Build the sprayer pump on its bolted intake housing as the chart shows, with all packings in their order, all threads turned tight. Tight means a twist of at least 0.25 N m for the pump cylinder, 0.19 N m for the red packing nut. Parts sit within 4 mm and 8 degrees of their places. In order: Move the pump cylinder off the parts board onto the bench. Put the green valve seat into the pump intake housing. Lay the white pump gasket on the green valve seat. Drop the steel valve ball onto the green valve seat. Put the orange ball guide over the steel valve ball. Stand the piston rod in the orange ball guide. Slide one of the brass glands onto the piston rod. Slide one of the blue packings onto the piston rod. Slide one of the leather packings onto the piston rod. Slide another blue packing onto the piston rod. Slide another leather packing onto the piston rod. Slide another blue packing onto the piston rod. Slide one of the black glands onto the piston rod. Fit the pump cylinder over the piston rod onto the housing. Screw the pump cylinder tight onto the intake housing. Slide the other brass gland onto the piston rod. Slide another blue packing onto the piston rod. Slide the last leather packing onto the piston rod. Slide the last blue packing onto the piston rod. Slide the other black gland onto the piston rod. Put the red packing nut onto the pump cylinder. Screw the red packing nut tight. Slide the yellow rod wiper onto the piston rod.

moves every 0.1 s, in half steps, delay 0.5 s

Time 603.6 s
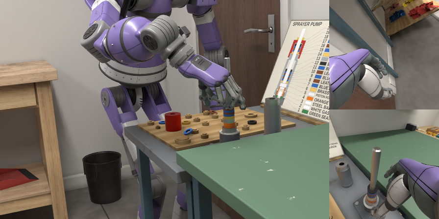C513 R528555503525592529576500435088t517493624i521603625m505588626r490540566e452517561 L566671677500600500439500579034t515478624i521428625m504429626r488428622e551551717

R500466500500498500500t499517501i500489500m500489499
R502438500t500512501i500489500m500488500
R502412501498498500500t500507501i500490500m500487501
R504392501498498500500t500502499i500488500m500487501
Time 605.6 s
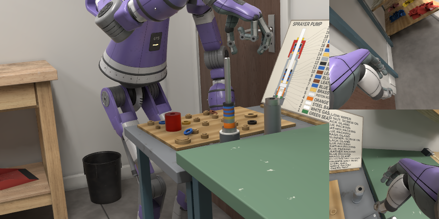C513 R550529517507599513593498463047t515515624i524577625m506577625r490540565e466505558 L566671677500600500439500579034t515478624i521428625m504429626r488428622e551551717

R515554509494494501500
R505534503
R500516502
R500500500500500500500
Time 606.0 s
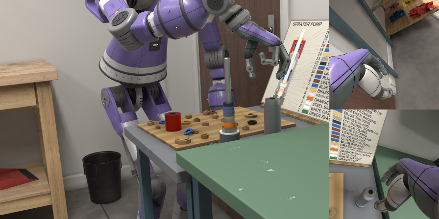C513 R562548524500600502598500480049t515515625i524579625m506579625r490540566e474511562 L566671677500600500439500579034t515478624i521428625m504429626r488428622e551551717

R500500500
hold
R500506500
R500514500
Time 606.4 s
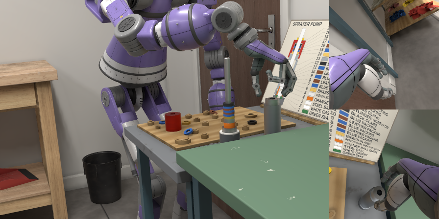C513 R563554525500600500598500482049t515515625i524578625m506579625r490540566e475514564 L566671677500600500439500579034t515478624i521428625m504429626r488428622e551551717

R500520500
R500522500
R498518500
hold
hold
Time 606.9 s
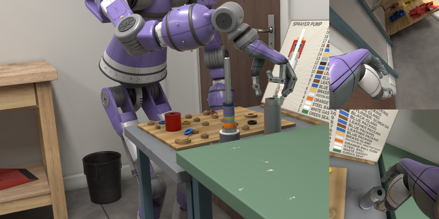C513 R563555525500600500598500482049t515515625i524578625m506579625r490540566e476515564 L566671677500600500439500579034t515478624i521428625m504429626r488428622e551551717

hold
Rt500501500m500499500
Rt500506500i500495500m500495500
hold
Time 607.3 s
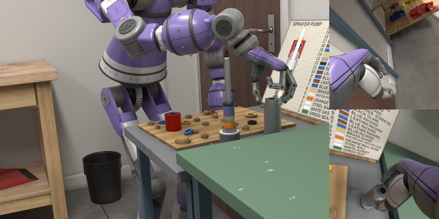C513 R563559525500600500598500482049t515515625i524578625m506579625r490540566e476516565 L566671677500600500439500579034t515478624i521428625m504429626r488428622e551551717

Rt500505500i500495500m500495500
Rt500505500i500495500m500495500
Rt500505500i500495500m500495500
Rt500505500i500495500m500495500
Rt500505500i500500499m500498500
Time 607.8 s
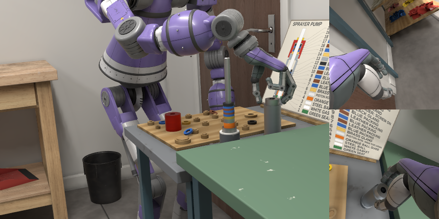C513 R563558525500600500598500482041t515519625i524575625m506575625r490540566e476516565 L566671677500600500439500579034t515478624i521428625m504429626r488428622e551551717

R500502500t500501500i500499500
Rt501513497i499493499m500494498r500500498
Rt502524492i498486497m499488495r500500497
Rt503531488i498483495m499484494
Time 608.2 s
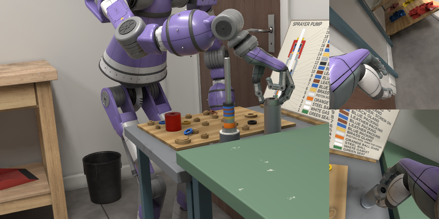C513 R563558525500600500598500482031t515524625i524571626m506570626r490540566e476516565 L566671677500600500439500579034t515478624i521428625m504429626r488428622e551551717

Rr500500497
R500496500t503530488i498483495m500485494r500500497
R500488500
R501474498r500500497
R501456498
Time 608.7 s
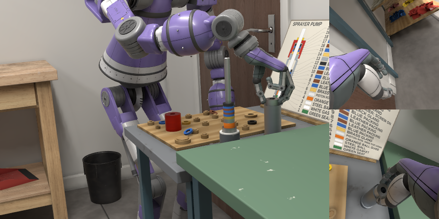C513 R563559525500600500598500482027t515527624i524569625m506568625r490540564e476516565 L566671677500600500439500579034t515478624i521428625m504429626r488428622e551551717

R496438491
R487426481r500501497
R482418467500502500500
R478416460
